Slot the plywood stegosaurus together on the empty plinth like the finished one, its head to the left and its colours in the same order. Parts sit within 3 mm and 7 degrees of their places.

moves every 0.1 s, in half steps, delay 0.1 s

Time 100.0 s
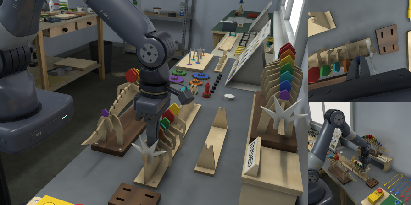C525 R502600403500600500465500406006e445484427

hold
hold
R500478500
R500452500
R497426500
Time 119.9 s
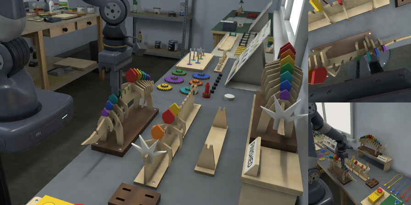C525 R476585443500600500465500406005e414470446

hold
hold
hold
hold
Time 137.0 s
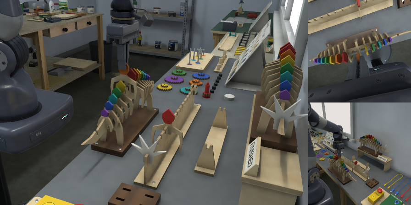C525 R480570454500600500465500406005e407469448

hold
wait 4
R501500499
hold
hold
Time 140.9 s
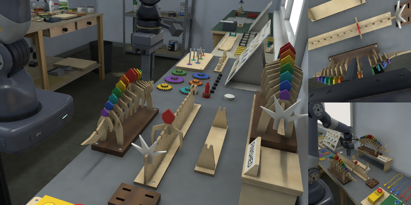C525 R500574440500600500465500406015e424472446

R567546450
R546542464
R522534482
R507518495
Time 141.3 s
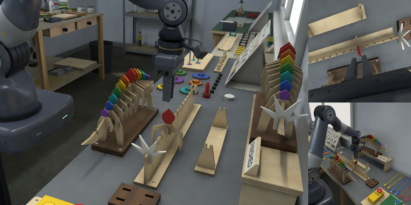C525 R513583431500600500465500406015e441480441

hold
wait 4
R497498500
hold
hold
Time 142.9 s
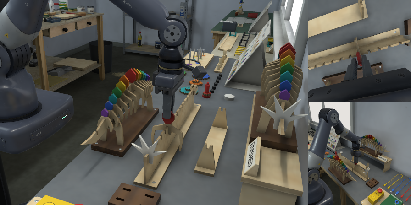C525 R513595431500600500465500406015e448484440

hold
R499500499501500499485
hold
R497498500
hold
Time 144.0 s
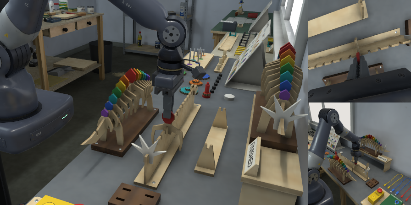C525 R513595431501600500465500406005e447484440

R497426500
R496408502
R492396506
R484398512
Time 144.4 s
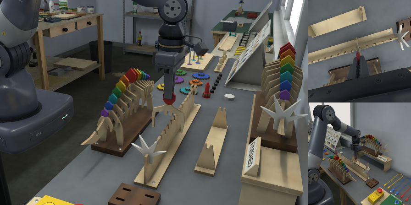C525 R513578431501600500465501406005e440479441

R473406524
R462410533
R452420540
R446428548
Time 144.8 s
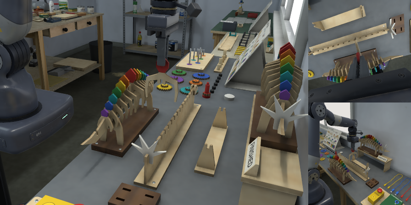C525 R506558437501600500465501406005e427473444

R439436555
R436450558
R434472561
R435502560
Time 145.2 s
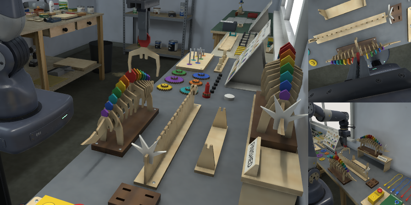C525 R493545450501600500465500406005e411469447

R448542548
R463576534
R481590518
R492586506
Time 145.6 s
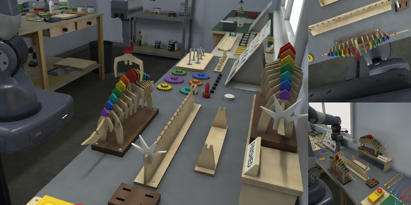C525 R483556459501600500465500406005e403469448

R496566502
R497542500
R499520499
hold
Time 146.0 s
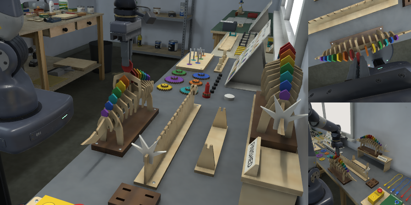C525 R482569460501600500465501406005e409469449

hold
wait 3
R501500499
hold
hold
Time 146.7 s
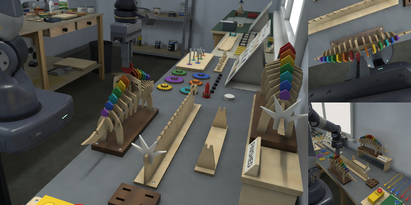C525 R482569460501600500465501406005e409469449

hold
R499504499
R499510499
R499518499
R499524499
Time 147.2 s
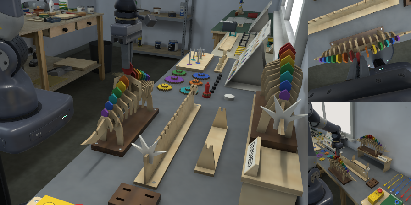C525 R482571460501600500465501406005e410469449

R500526500
R500526500
R499522499
R499516499
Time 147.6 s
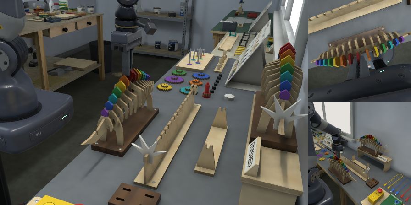C525 R482576460501600500465501406005e413470450

R499508499
hold
hold
hold
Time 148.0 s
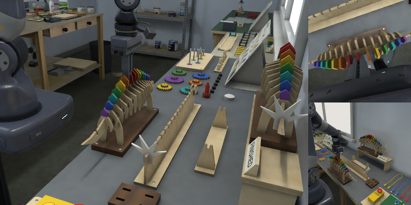C525 R482579460501600500465501406005e415470450

hold
hold
hold
hold
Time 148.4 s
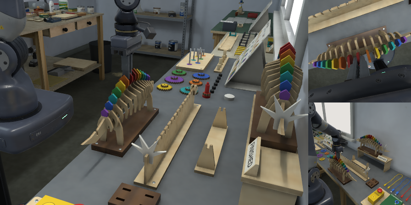C525 R482578460501600500465501406005e415470450

hold
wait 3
R499500499500500500510
hold
hold
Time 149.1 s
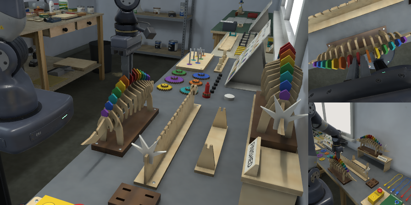C525 R482579460501600500465501406012e415470450

hold
R499488499
R499468499
R499446499
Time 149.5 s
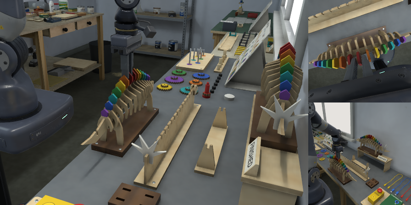C525 R482577460501600500465500406015e414470450

R499428499
R502432486
R510460463
R517488437
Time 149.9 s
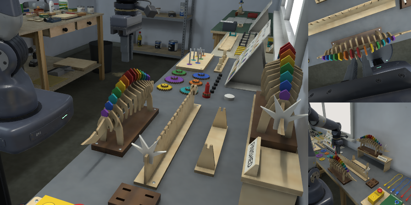C525 R483563458501600500465501406015e407469449

R520514416
R524528405
R525532401
R525530404
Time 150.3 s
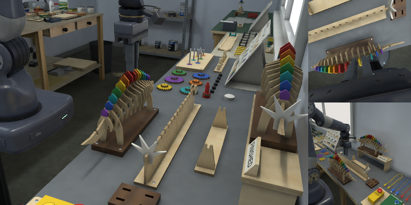C525 R488567439501600501465501406015e412469446

R525532401
R527532402
R524532403
R524532403
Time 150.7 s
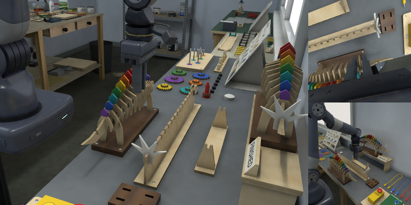C525 R494573418500600501465501406015e422472440

R524534405
R522542417
R517554437
R510556463
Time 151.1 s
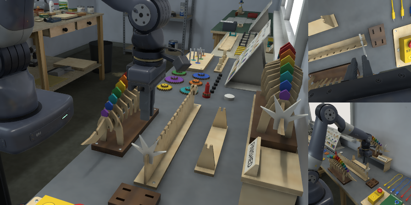C525 R499582399500600501465501406015e433477430

R504546484
R500528497
R497512500
hold
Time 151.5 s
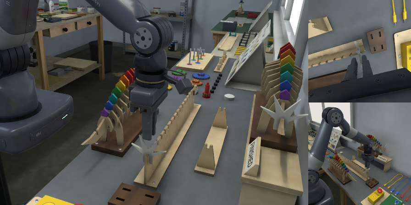C525 R500591395500600500465501406015e439481426

hold
hold
hold
R499512501
R499526501
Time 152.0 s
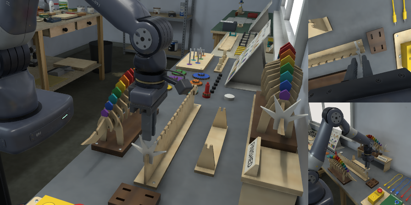C525 R500591395501600500465500406015e439481426

R499534501
R499534499
R499528499
R497518500
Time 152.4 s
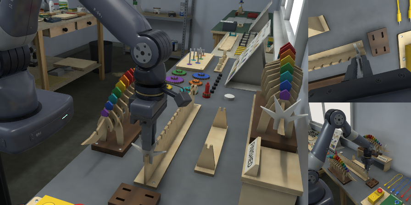C525 R500599395501600500465500406015e443484424

R499510501
hold
hold
R499498499500500500485
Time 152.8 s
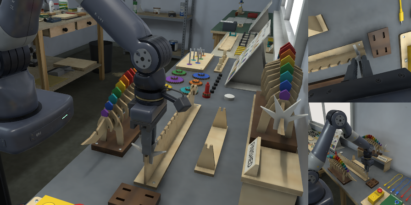C525 R500601396501600500465500406015e444485423

hold
R497498500
hold
hold
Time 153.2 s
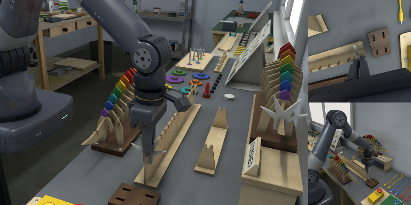C525 R500600395501600500465500406005e444485423

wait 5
R496476502
R496450502
R496428502
R492420503
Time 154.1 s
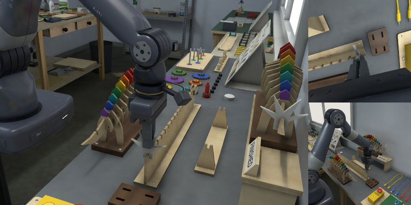C525 R500595396501600500465500406005e441483425

R465434517
R436454534
R416474548
R408484551
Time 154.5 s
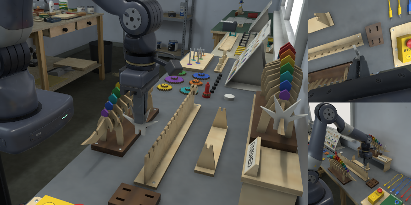C525 R493582399501600500465500406005e430476431

R406490553
R408496551
R424514542
R449534529
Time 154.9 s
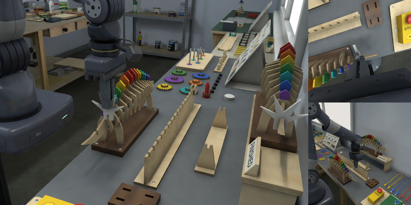C525 R472579411501600500465500406005e411470441

R475542515
R492536503
R499522499
hold
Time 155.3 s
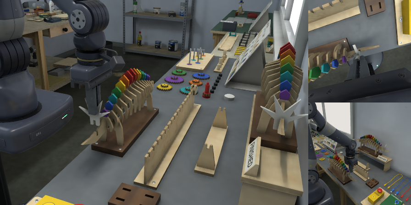C525 R465587415501600500465500406005e411470441

hold
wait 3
R501500499
hold
R501500499
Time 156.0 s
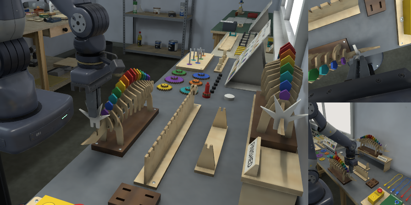C525 R465588415501600500465500406005e412470440

hold
hold
R500504500
R500512500501500501500
R500518500
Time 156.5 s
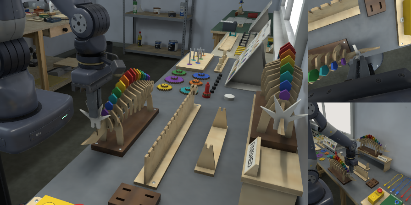C525 R466589415501600500465500406005e412470440

R501522499
R499526499
R499528499
R500522500
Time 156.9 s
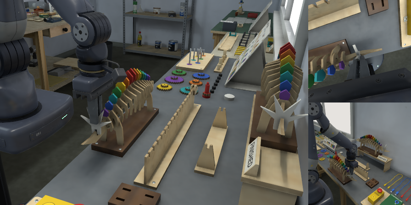C525 R466594415500600501465501406005e417471438

R500516500
R500508500
hold
hold
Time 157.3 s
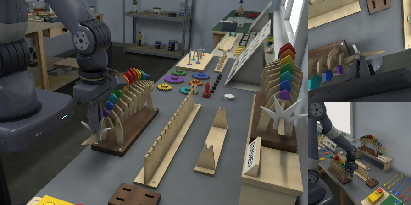C525 R466597415500600501465501406005e420472436

hold
R499500499500500500510
hold
hold
hold
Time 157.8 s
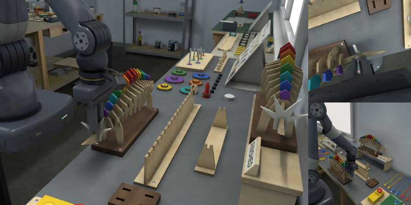C525 R466598414500600501465501406015e420472436

R500488500
R500468500
R499442499
R497416500
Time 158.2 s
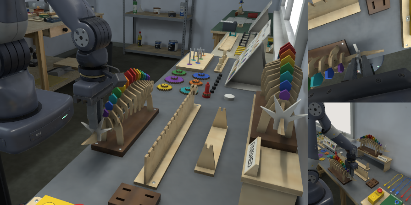C525 R466594415500600501465501406015e417471438

R506412511500496500500
R523426529500490500500
R540452548499482501512
R552478561500472500500
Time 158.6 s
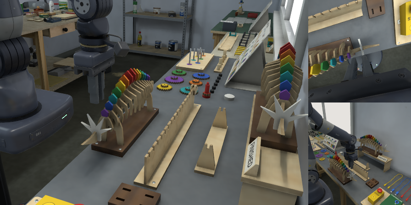C525 R468577417500600500469501405015e406469444

R558500567501466501500
R559510569501464501500
R559514569501464499500
R557516568501464499500
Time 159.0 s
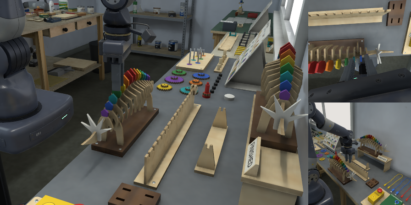C525 R480575432499600500492500400027e412470445

R559516569501464499500
R559516569501464499500
R557516568501464499500
R557516568501464499500
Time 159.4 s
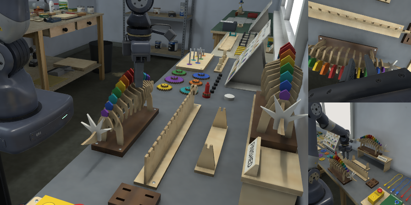C525 R493579447499600500519500402027e424472447

R557516568501466499500
R559516569501464499500
R557516568501464499500
R557514568501464499500
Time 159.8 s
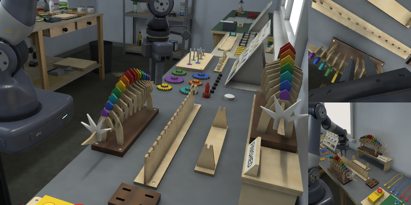C525 R506582463500600500545500411027e436477453

R556514567500466500500
R557514565500466500500
R557516565501464499500
R557516568501464499500
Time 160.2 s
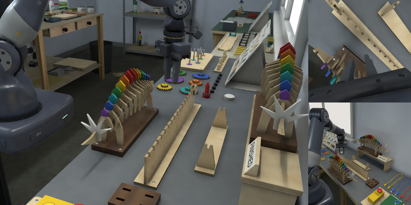C525 R519586478499600500567500426027e448485460

R556514570501464499500
R556514567501464499500
R554514565501466499500
R553516564501466499500
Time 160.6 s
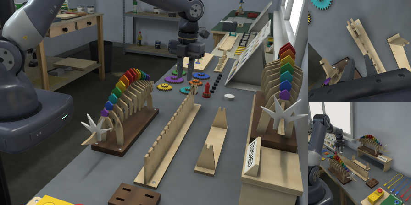C525 R531589493500600500585500448027e459495468

R544518553501474499500
R526522531500486500500
R510518512
R503508503
